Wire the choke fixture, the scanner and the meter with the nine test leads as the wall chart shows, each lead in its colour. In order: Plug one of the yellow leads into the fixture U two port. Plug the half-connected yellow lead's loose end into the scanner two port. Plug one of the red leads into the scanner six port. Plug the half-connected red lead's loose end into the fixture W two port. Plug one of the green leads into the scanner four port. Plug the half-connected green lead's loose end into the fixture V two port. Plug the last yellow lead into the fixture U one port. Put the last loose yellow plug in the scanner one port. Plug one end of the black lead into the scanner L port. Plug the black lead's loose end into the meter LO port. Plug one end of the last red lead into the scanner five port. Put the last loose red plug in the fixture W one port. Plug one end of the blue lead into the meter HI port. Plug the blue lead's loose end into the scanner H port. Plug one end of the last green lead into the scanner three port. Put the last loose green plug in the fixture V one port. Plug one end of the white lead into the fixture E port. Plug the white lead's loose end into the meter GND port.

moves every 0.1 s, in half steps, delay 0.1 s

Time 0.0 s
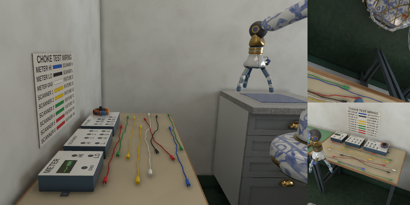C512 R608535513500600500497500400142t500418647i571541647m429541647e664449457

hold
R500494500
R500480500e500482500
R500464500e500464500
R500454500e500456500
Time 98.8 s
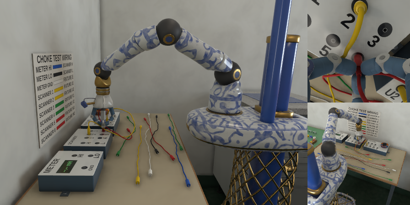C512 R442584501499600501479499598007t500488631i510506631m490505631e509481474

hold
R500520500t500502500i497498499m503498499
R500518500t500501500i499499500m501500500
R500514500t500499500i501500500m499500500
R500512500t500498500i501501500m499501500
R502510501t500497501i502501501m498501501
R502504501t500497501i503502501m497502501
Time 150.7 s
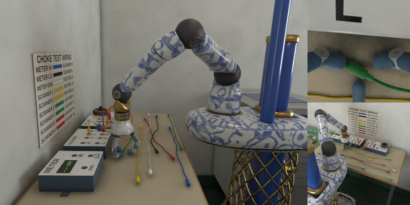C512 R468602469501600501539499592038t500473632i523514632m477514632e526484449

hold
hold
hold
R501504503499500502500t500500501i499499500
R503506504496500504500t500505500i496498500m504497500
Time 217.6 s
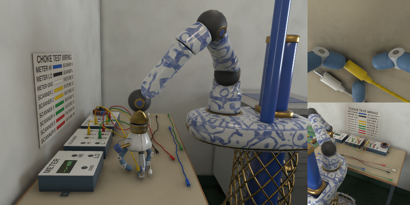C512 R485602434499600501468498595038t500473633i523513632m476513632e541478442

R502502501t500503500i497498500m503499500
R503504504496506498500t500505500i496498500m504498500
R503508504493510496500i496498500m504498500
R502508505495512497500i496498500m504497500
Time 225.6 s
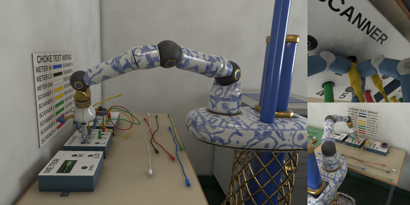C512 R429588481496594533481467593005t500481629i506503631m494503631e509501460

R502512501
R502512501
R500500500
hold
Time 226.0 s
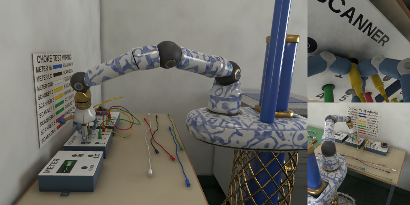C512 R429588481497595532481468593005t500481629i506503631m494503631e509501460

hold
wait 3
Rt500506497i497495497m504495496
R501500503t500502499i499498499m501498499
Rt500499500i501500500m499500500
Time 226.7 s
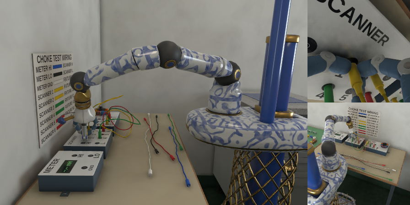C512 R429588481497595532481468593006t500481629i506503631m494503631e509501460

Rt500499500i501501500m499501500
Rt500498500i502501500m498501500
R500502500t500498500i502501500m498501500
Rt500495501i507503500m493503500
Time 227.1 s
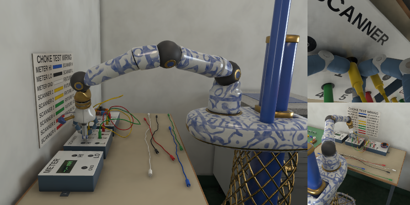C512 R429588481497595532481468593010t500479629i508504631m492504632e509501460

Rt500494503i510506501m491505501
Rt500493504m492505501
Rt500494504
Rt500494504
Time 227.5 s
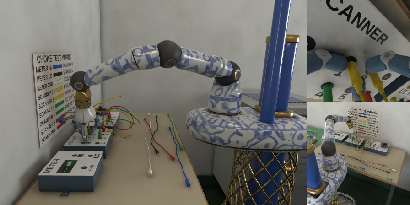C512 R429588481497595532481468593026t500475631i517509632m484509633e509501461

Rt500494504m499501500
hold
hold
hold
hold
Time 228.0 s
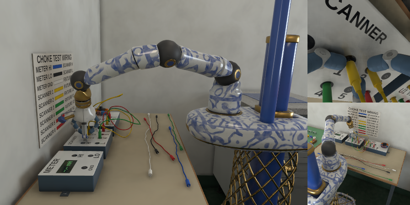C512 R429587481497595532481468593028t500475633i518510632m483510633e509501461

R502506496500500500500
R502504492491500500500
R503500490481500497500
R503490495473500495500t500496501
R503480499470500496500
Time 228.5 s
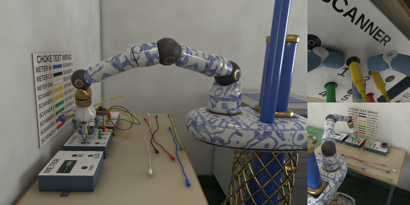C512 R430587479498598521481479596031t500471634i518510632m483510633e508496465

R502474501470498496500t500504499
R502476501474498498500t500500498i498499500m502498500
R500484500483500498500t500502498i496498500m504497500
Rt500505499
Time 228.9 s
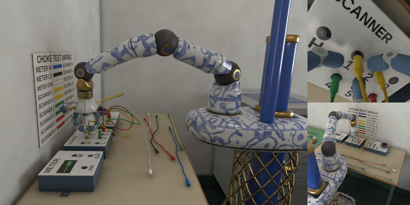C512 R430582479499600502480498598029t500471633i517510632m483510633e506490472

Rt500501500i496498500m505498500
Rt500502500i496498500m505498500
Rt500506500i496498500m505498500
Ri496498500m504497500
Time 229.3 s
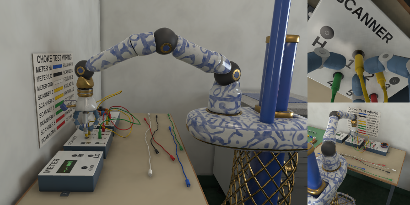C512 R430582479500600500480500598020t500474633i513507633m489507633e506490472

Rt500507500i496497500m502498500
R500502500t500506500i501500500m500500499
Rt500505500i501501500
Rt500505500
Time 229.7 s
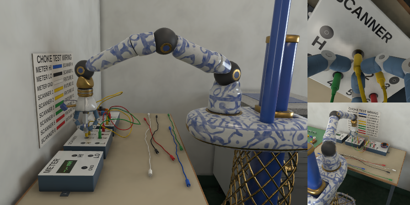C512 R430582479500600500480500598011t500483633i511506633m490505633e506490472

R500506500t500505500i500501500
R500510500t500505500
R500510500t500500499i499499499
R499510502t500504496i492495494m507496495
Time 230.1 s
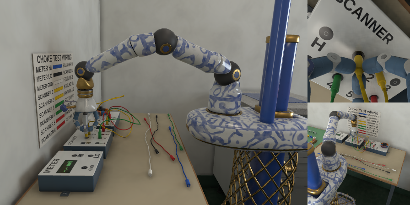C512 R430583479500600500480500598010t500488633i512507633m490506632e506491472

R501512503t500508494i486491489m514492490
R502512501t500512492i483490486m517490486
R500514500t500511493m516491487
R500516500i484491488
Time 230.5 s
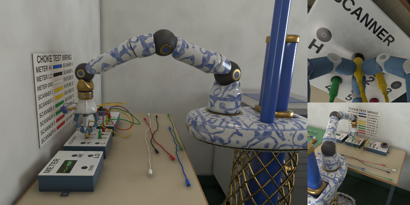C512 R430585479500600500480500598007t500488631i511506631m491505631e505491472

hold
hold
hold
R500508500t500506497i491495495m508495495
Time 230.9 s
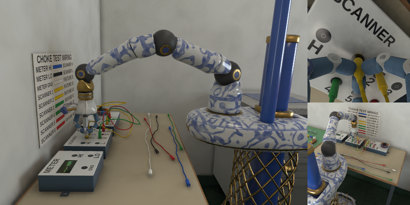C512 R430585479500600500480500598007t500488631i511506631m491505631e505491472

R500506500t500501500i499500500m501500500
R500502500t500499500i501500500m499500500
R500500500t500498500i501501500m499501500
R500498500t500497500i502501500m498501500
R500496500t500497500i502501500m498501500
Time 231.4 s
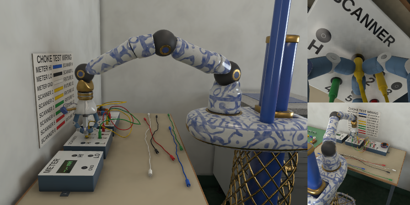C512 R430585479500600500480500598011t500486631i512507631m489506631e506491472

Rt500493500i506504500m492504500
Rt500495501i505503501m493504501
R500498500t500496501
hold
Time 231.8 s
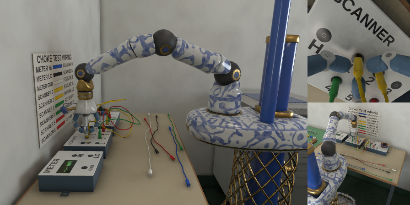C512 R430585479500600500480500598024t500480632i517510632m483510632e506491472

hold
hold
hold
R502496501
R502492501
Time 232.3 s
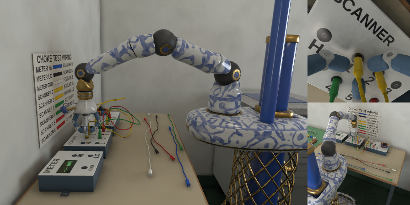C512 R430584479500600500480500598025t500479632i518510632m482510632e506491472

R500492500
R500494500
R500496500
hold
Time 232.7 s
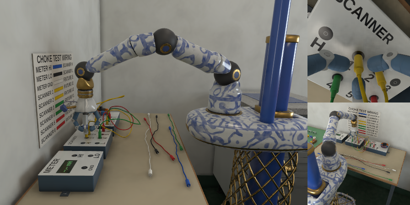C512 R430583479500600500480500598025t500479632i518510632m482510632e506490472

Rt500503500i498499500m502499500
Rt500505500i496498500m504498500
Rt500505500
Rt500504500i496498500m504498500
Rt500503500i496498500m504498500
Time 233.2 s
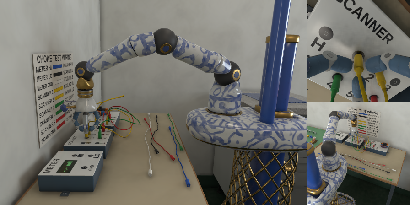C512 R430583479500600500480500598017t500484632i515509632m485509632e506490472

Rt500503500i496498500m504498500
Rt500504500i496497500m504498500
Rt500504500i496497500m504498500
Rt500499500i501500500m504498500
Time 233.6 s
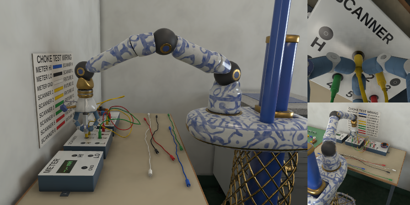C512 R430583479500600500480500598010t500487632i511507633m489507632e506490472

Rt500502498i497498497m502498498
Rt500507495i490494492m508495493
Rt500510493i486492489m511494490
Rt500509494i488493491m510494492
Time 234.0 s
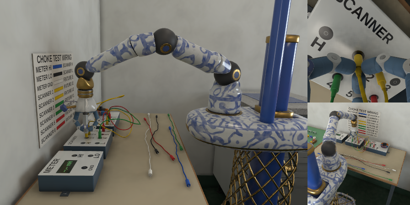C512 R430583479500600500480500598007t500488632i510506632m491505632e506490472

hold
hold
hold
hold
hold
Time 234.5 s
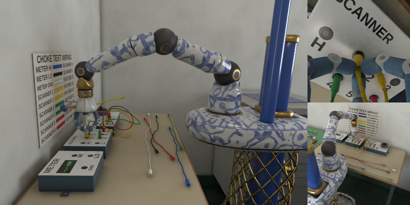C512 R430583479500600500480500598007t500488632i510506632m491505632e506490472

hold
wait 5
R502502501
R500506500
R500510500t500509494i488492491m511493491
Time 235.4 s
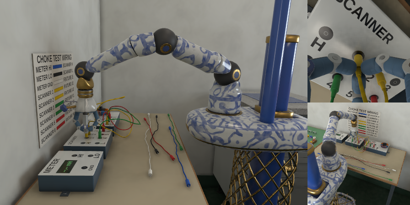C512 R430583479500600500480500598007t500488632i510506632m491505632e506490472

R500516500t500510493i486491489m513492489
R502520501t500512492i485490487m514492488
R502524501i484490487m515491488
R500522500
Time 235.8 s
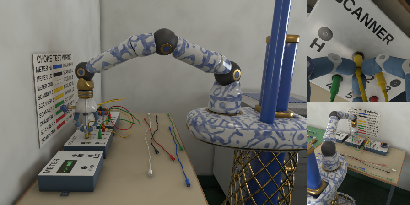C512 R430584479499600500480500598007t500488631i510506632m491505631e506491472

Ri483490487m515491488
hold
hold
R502516501t500506496i491495494m508495494
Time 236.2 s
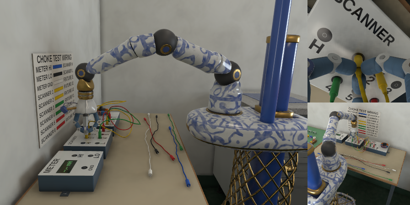C512 R430584479499600500480500598007t500488631i510506632m491506631e506491472

R502514501t500499500i499500500m501500500
R500512500i501500500m499500500
R500508500t500498500i501501500m499501500
Rt500498501i502501501m498501501
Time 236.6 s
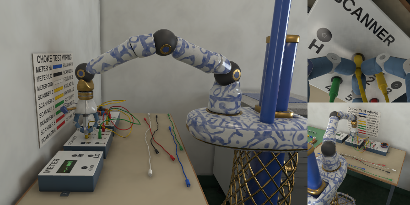C512 R430585479500600500480500598009t500486631i511506632m490506631e505491472

R503498499t500497500i502501500m498502500
R503488499t500490502i509505501m490505501
R500476500t500488501i514508500m488507501
R500456500i511506500
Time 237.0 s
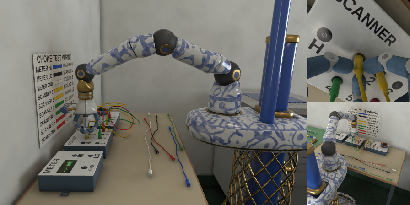C512 R430584479500600500480500598021t500480632i516509632m485509631e506490472

R501434498i505503500
R504412491
R510400480m499501501
R514396467e528460489
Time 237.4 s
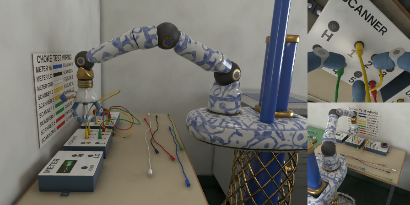C512 R430567477499600500480500598038t500473633i524514632m477513632e511481473

R522396457e532462485
R539406459e543452486
R556418472498496499500e555440488
R576448505499486497500
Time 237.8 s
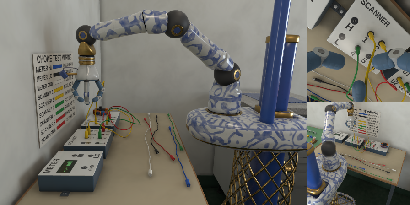C512 R437546469499600500479500598038t500473633i524514632m477514633e521469469

R587480537499474497500
R585502558499466497500
R581514570501462498500
R573520573501458498500
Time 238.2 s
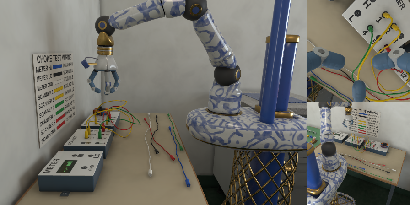C512 R455541478499600499460501592038t500473633i524514632m477514633e536454475

R567522576502456496500
R558522581502454496500
R550520583501452498500
R542518586501452498500
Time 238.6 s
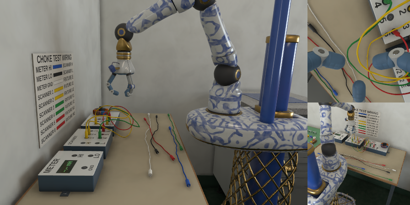C512 R468546494499600499432500573038t500473633i524514632m477514633e542446485

R537518586501450498500
R532518588501450498500
R528516586500450500500
R527516585500448500500
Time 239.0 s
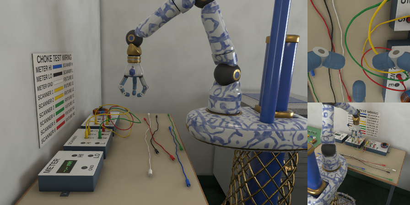C512 R476550514500600499409500542038t500473633i524514632m477514633e543444495

R527516585501448498500
R525514584503448499500
R527516585502446501500
R527516585500448500500
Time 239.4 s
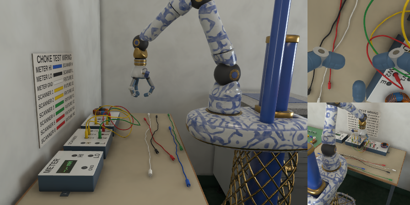C512 R482553533500600499400500503038t500473633i524514632m477514633e542444503

R525514584500448500500e484506532
R525514584500448500500
R527516583502448501500
R527516585502448501500
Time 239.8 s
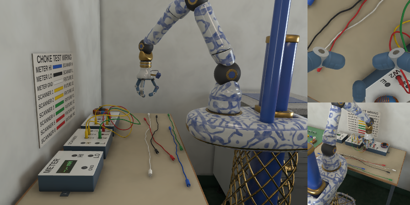C512 R488557552500600498407499464038t500473633i524514632m477514633e538445512

R526516587500448500500
R525516589500448500500
R527516588502450501500
R527514588502452501500
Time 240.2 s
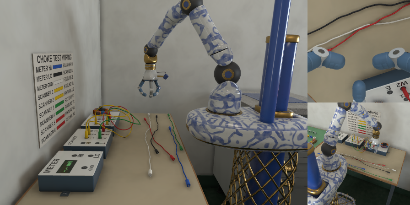C512 R494561571500600498428498431038t500473633i524514632m477514633e536449524

R527516590502452501500
R527520592502454501500
R528524590500456500500
R527538585500458500500
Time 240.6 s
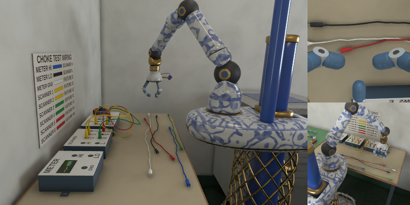C512 R500565591500600498457498410038t500473633i524514632m477514633e535455538

R523552579502460501500e488546563
R518570563502464501500
R512582542502468501500
R507580521502478501500
